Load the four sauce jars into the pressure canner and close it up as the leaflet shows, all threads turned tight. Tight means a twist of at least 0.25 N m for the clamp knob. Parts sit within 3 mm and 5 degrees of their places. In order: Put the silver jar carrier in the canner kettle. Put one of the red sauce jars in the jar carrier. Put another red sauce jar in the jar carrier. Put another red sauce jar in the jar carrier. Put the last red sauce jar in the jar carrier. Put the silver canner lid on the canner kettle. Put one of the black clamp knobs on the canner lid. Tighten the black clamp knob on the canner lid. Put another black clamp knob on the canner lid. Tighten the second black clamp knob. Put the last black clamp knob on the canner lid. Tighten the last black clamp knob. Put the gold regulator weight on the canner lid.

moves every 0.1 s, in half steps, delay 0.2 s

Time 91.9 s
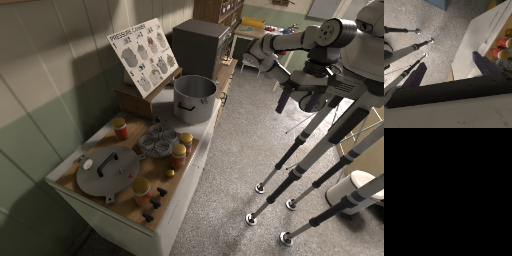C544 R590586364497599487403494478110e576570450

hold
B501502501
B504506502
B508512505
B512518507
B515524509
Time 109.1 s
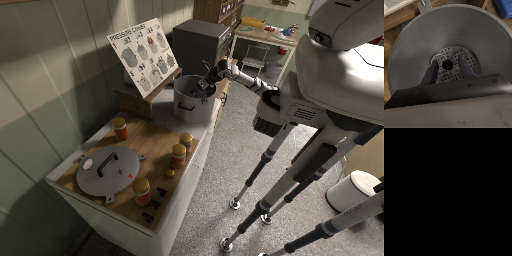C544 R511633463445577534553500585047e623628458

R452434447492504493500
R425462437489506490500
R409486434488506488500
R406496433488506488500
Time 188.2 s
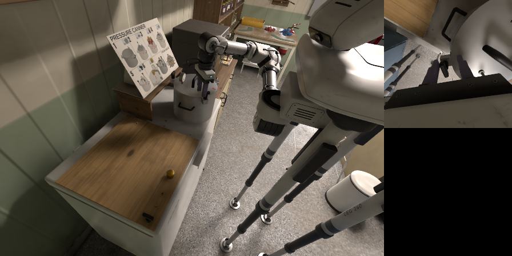C544 R518618431501600500458501591043e599581463

R511500528501460502500e520510500
R522500525500460500500e534496493
R527500521500462500500e534498493
R530500504500462500500e536490488
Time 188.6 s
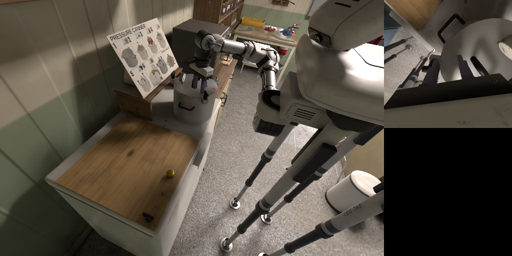C544 R516617437500600500434500575042e599582463

R531502486500460500500e534488487
R528500470502460499500
R521500460500460500500
R506500455499460498500
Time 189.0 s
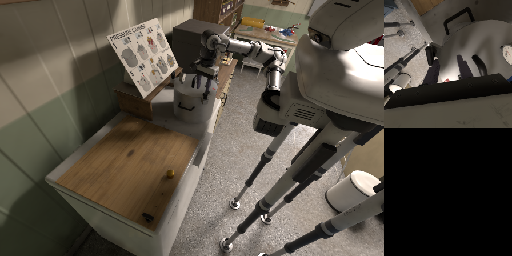C544 R521618438500600500416500554041e607580461

R492500453499460498500
R481500454500460500500
R476500456500462500500
R467502471499462498500
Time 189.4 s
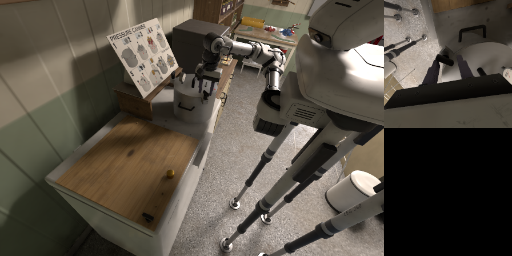C544 R523617430500600500404500528042e604581462

R461502487499460498500e457488502
R465500505498460501500e479482497
R473500519499462503500e491496500
R483500525501462502500e495506502
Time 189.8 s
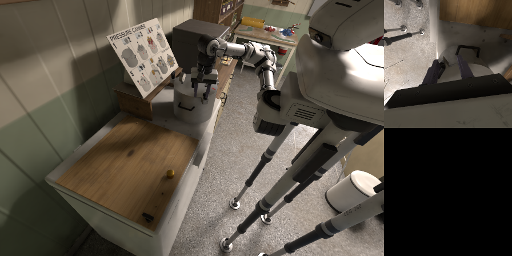C544 R517618423501600500400501499042e594581464

R489500529501460502500e507494497
R502500530500460500500e519498498
R518500529500460500500e527512501
R531500521500460500500e540502495
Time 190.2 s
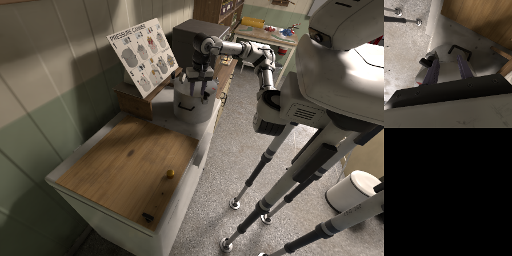C544 R513618427500600500404500471042e593580463

R542500510502460499500e547498492
R543500489502462499500e537502494
R538500476500464500495e528502494
R526500484499476498500e524494494
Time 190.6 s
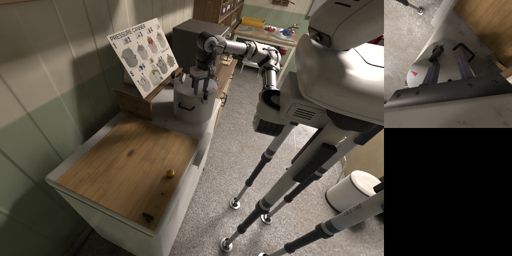C544 R518618432500600500416500445042e601581462

R516500497e515496495
R509500505e508502499
hold
hold
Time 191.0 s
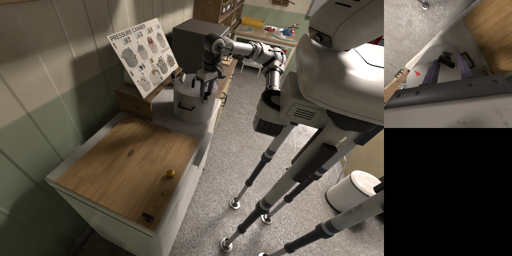C544 R524618429500600500427500431037e606581461

R499500498500500500464
hold
hold
hold
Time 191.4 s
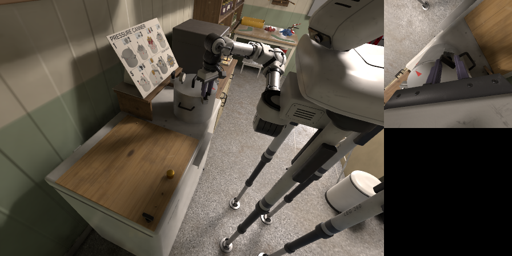C544 R525618429500600500427500431024e606581461

R500500500500508500500
R500500500500542500500
R500500500500580500500
R498500501500600500500
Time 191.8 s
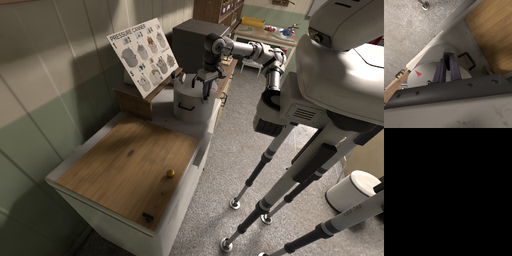C544 R525618429500600500426500433011e606581461

R500500500500604500500e512470483
R500500500500604500500e502498499
R500500500500596500500e497506503
R500500500500562500500e499504503
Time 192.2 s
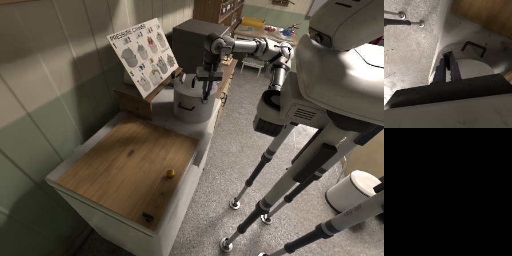C544 R525618429500600500400500490011e609573457

R500500500500526500500
R500500500500508500500
hold
R500500500500504500519
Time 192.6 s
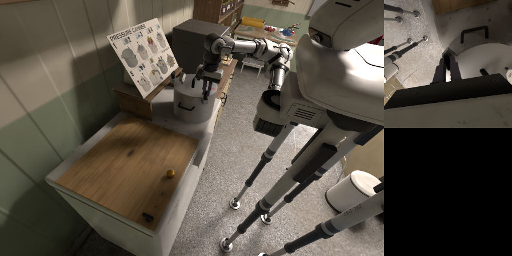C544 R525618429500600500406500534011e609574458

hold
hold
hold
hold
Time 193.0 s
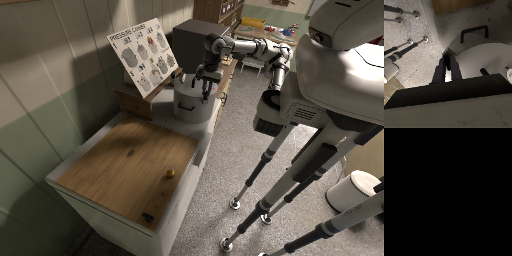C544 R525618429500600500406500535021e609574458

hold
R500496500
R500476500
R498456495500498500500
R487454462500488500500e456504514
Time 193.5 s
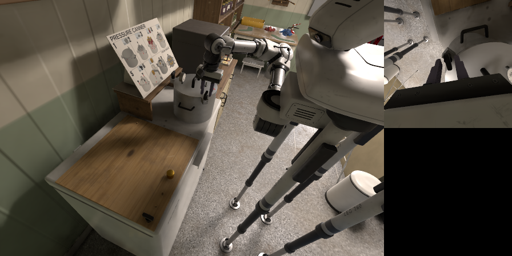C544 R525617429500600500407500535030e609574457

R476468427500476500500e425504519
R465492404500466500500
R463512394500464500500
R464524391500462500500
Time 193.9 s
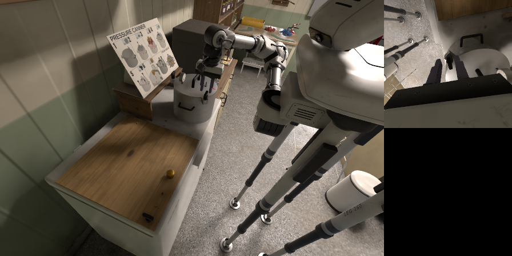C544 R522609422500600500404500528030e601573459

R462532392500462500500e385498497
R461534395500462500500e370516495
R463538394498460501500
R464540396498460501500e370520475
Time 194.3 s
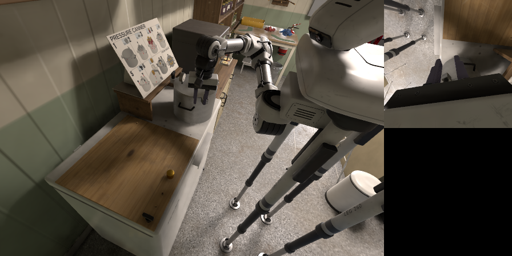C544 R514613400500600501400500501030e580570459

R462540397498460501500e364530467
R460542397498462501500e369528454
R460544397500462500500
R463544398501462502500
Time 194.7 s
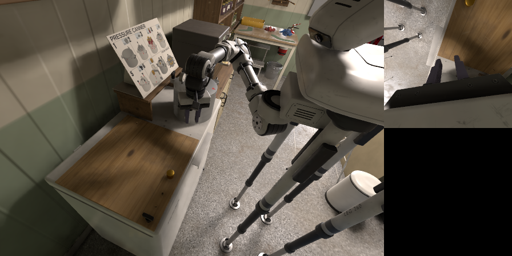C544 R506621378500600500404500473030e552574455

R462542397499462503500
R460542397498462501500
R458542398498462501500
R456542399498464501500
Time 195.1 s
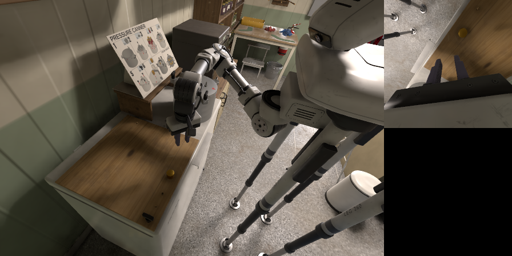C544 R498630357500600501415501448030e529577442

R456540399498466501500
R456540399498466501500
R455540400499466503500
R453538401499468503500
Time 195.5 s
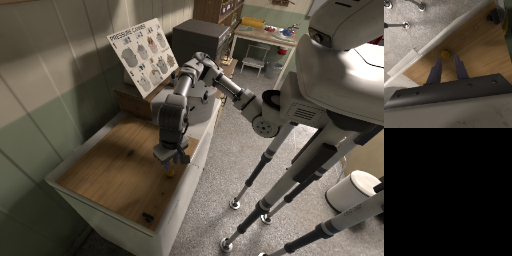C544 R490639336501600500431501428030e511581423

R452538399498468501500
R452540399498470501500
R458538407498472501500
R472524443499482503500
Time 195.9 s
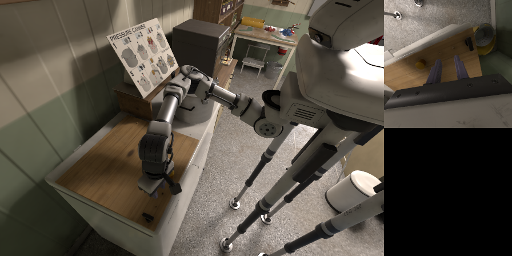C544 R480647315501600501450501413030e500587403

R486508480
R494500501
R496498502498500501500
R498500501
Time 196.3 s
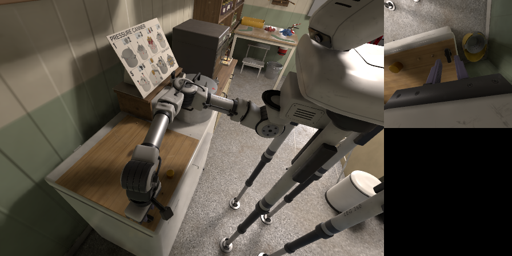C544 R475653302500600501463501407030e496592390

R498502501
R498518501
R498536501500498500500
R500548500
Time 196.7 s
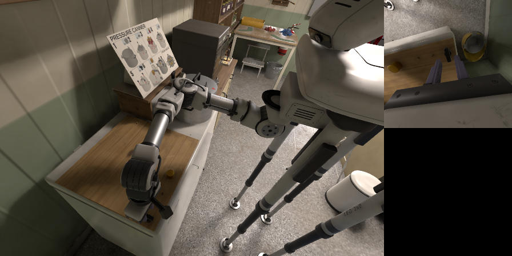C544 R474653302500600500463500407030e496592390

R500546500
R500528500
R500510500
hold
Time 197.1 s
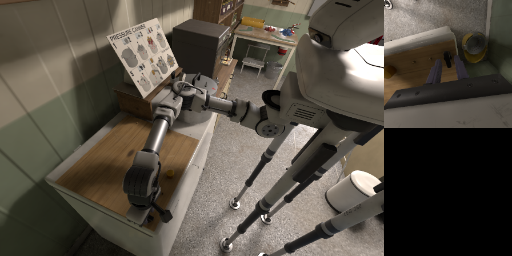C544 R474661302500600500464500407030e496596390

R500500500500500500470
hold
R500500500
hold
hold
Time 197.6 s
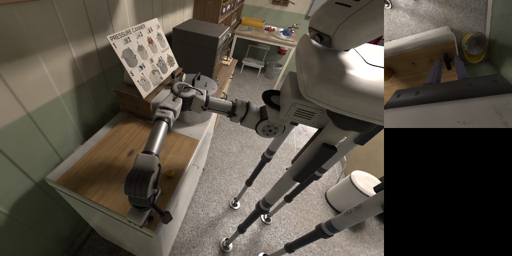C544 R474663302500600500464500407029e496596390

hold
hold
hold
R500472500
R502444505
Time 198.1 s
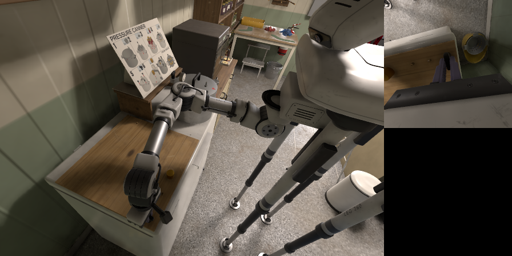C544 R474663302500600500464500407011e496596390

R518432534500506500500
R534440566500510500500
R543452586500514500500
R547462595502516499500
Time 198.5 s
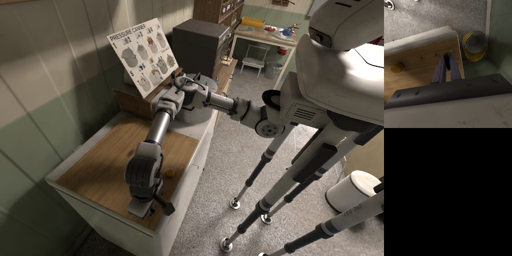C544 R477652307500600500461500408011e497592393

R551468598501518497500
R552470600501518497500
R552468600502516499500
R552468600502516499500
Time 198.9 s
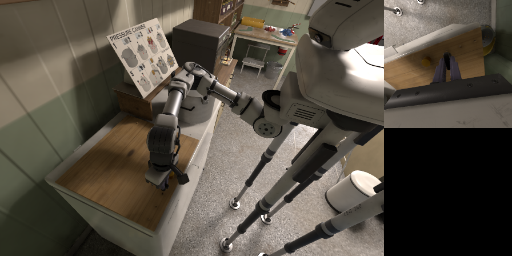C544 R487644326500600499451499413011e504585412

R549468599501518497500
R549466599501520497500
R549464599502520499500
R549462599500520500500
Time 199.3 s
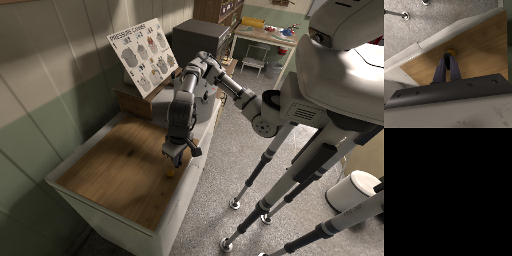C544 R497637346500600500441500420011e517582432

R549462599499522498500
R549462599501522497500
R548462597502522499500
R548460597502522499500
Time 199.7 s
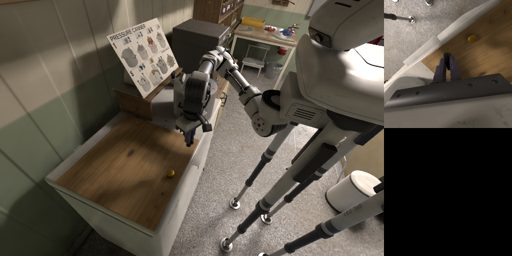C544 R507629366499600499429499429011e536580449

R548460597499522498500
R548460597499522498500e632498539
R548460597501522497500e641486526
R549458599502522499500e647478510
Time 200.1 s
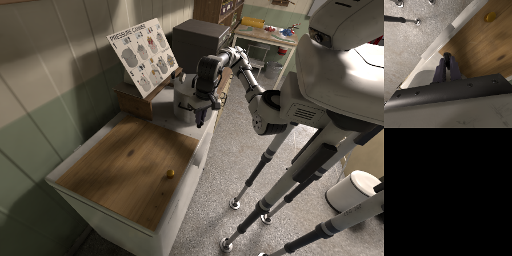C544 R517621386499600499419499441011e559583461

R545460598502520499500e647480499
R544464601500520500500e644478483
R542468602500522500500e629492479
R538472603500522500500e616488469
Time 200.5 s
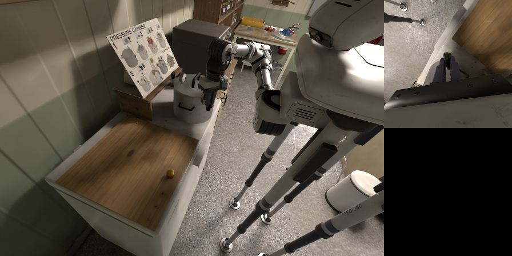C544 R527613406500600500411500454011e589580464

R533476606502520499500e596492470
R532480609502520499500e586486463
R528486610502520499500e567494469
R524490612502518499500e554488469
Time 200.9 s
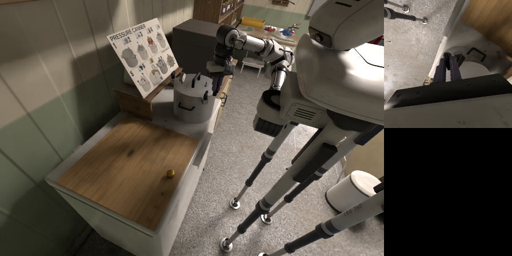C544 R535608427500600500405500468011e613578458

R518496613500518500500e539486474
R514500614500518500500e524494485
R513504615502516499500e506506499
R513508615503516501500e501514506
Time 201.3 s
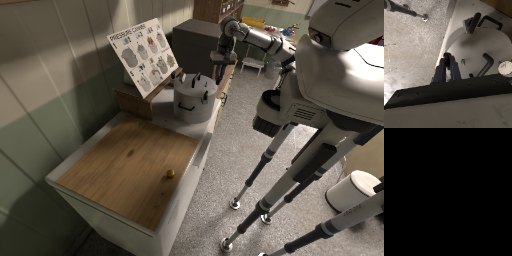C544 R540606450500600499402500481011e625576451

R511516611503516501500
R511522601502516499500
R505518564
hold
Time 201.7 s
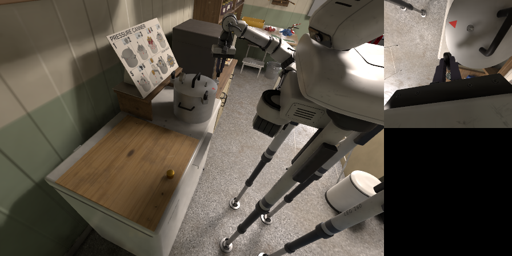C544 R543608473500600499400500492011e626578452

R496500502503500501500
hold
R498502501
R496508500
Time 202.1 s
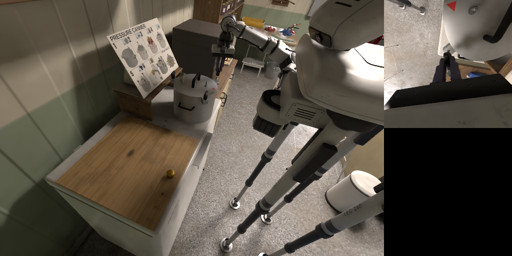C544 R544610478500600500400500495011e626580453

R496516500
R497522499
R498526501
R500526500e505502498
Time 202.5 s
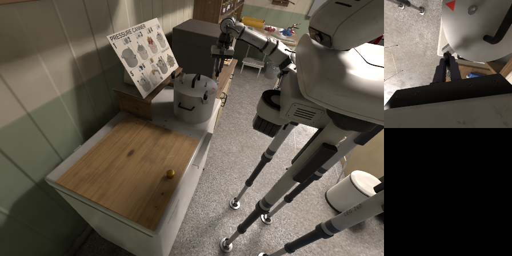C544 R543612479500600500400500495011e625580453

R500532500e508498494
R500536500e509504496
R500538500497508499500e506510499
R501538502496546500500e506498495
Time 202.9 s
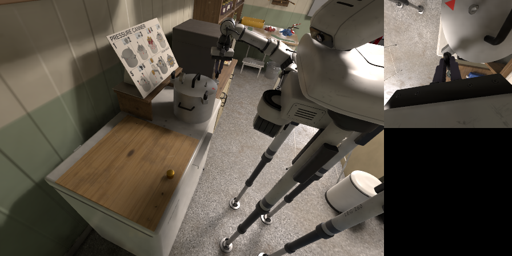C544 R543613478499600502400499495011e626580453

R501536502496586500500e508482488
R501532502496610500500e507478486
R499522503498616501500e505490491
R498500501503614501500e502502499
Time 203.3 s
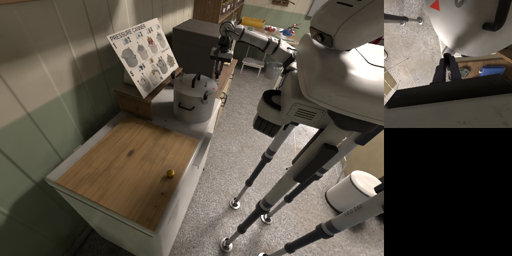C544 R543617478500600500406500534011e627576451

R498500501503614501500e500500500
R498500501503614501500e502498499
R497500499502614499500e501494497
R497500499500614500500e499504503
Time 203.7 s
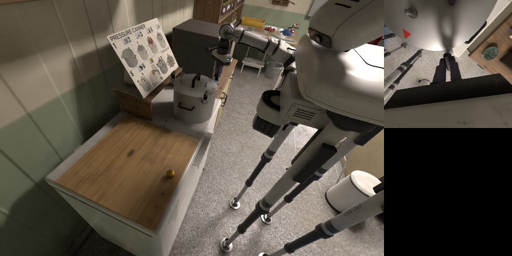C544 R544618478500600499461501592011e628576450

R497498499500614500500e499496498
R497498499500614500500e498498501
R497498499500606500531
R497498499500568500500
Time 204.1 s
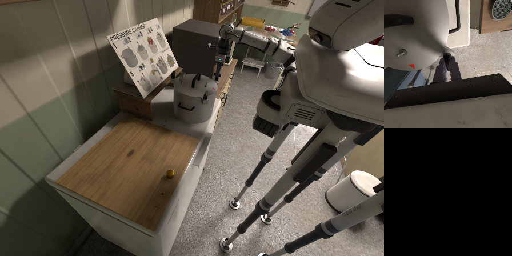C544 R544618478500600500540500592011e628576450

R497498499500528500500
hold
hold
hold
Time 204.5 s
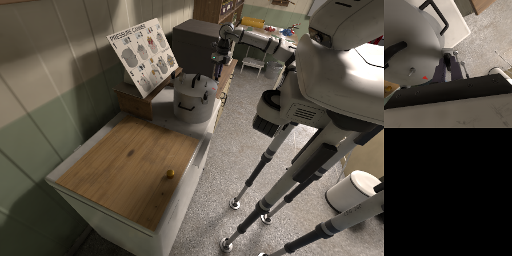C544 R544618478500600500573500568020e628573449

hold
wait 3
R489500520500484500500
R480500538500468500500
R488500547500460500500
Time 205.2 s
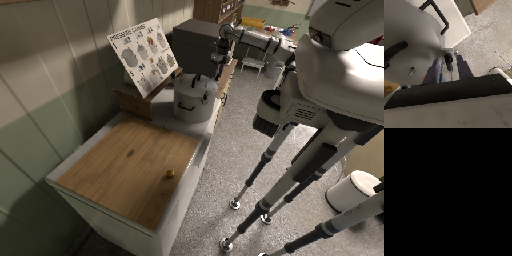C544 R543617478500600500573500568042e628573449

R505502544500460500500
R521500537502462499500
R528500527502462499500
R530500513502460499500
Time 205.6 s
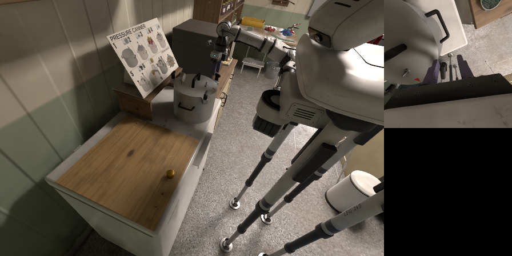C544 R542617486500600499553501585042e624577453

R528500498500460500500
R529500487500460500500
R528500479500460500500
R513500470500460500500
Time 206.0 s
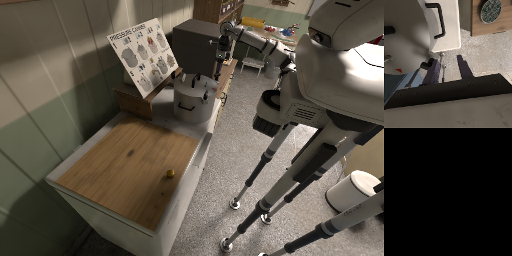C544 R547617489500600500528500596042e627580453

R496500462500460500500e509484487
R477502464499460498500e493476494
R464500470499462498500
R453500479500460500500
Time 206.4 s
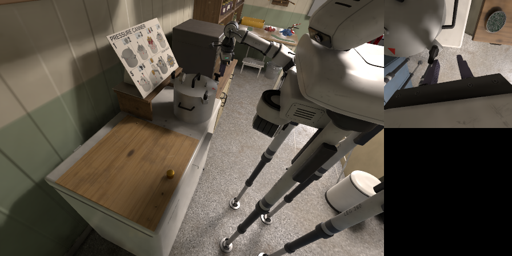C544 R550617484500600500500500600041e631581450

R452500487498460501500
R453500497498460501500
R457500511500462500500
R465500525501462502500
